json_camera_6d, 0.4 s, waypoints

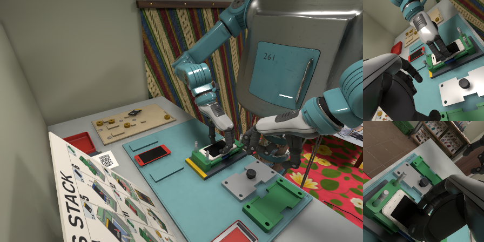R 118 75 600, 0 86 51, 56 42 -71, 33, tips 15 22 124, 21 70 125, 4 70 125. L 190 85 423, 0 86 52, 82 30 -50, 40, tips 16 -9 116, 15 -85 117, 6 -43 74. Base. Camera 443, 0 -86 -52
{"right": {"position": [0.118, 0.075, 0.600], "rotation": [0.826, -0.286, 0.486, 0.564, 0.421, -0.711], "gripper": 0.033, "thumb": [0.015, 0.022, 0.124], "index": [0.021, 0.070, 0.125], "middle": [0.004, 0.070, 0.125]}, "left": {"position": [0.190, 0.085, 0.423], "rotation": [0.579, -0.422, 0.698, 0.815, 0.298, -0.497], "gripper": 0.040, "thumb": [0.016, -0.009, 0.116], "index": [0.015, -0.085, 0.117], "middle": [0.006, -0.043, 0.074]}, "base": [0.000, 0.000, 0.000]}

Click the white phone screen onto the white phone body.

{"right": {"position": [0.118, 0.082, 0.607], "rotation": [0.825, -0.290, 0.484, 0.565, 0.426, -0.707], "gripper": 0.017, "thumb": [0.015, 0.028, 0.124], "index": [0.021, 0.067, 0.125], "middle": [0.004, 0.068, 0.125]}, "left": {"position": [0.190, 0.085, 0.422], "rotation": [0.579, -0.423, 0.697, 0.815, 0.298, -0.497], "gripper": 0.039, "thumb": [0.016, -0.010, 0.114], "index": [0.015, -0.083, 0.115], "middle": [0.006, -0.043, 0.074]}, "base": [0.000, 0.000, 0.000]}
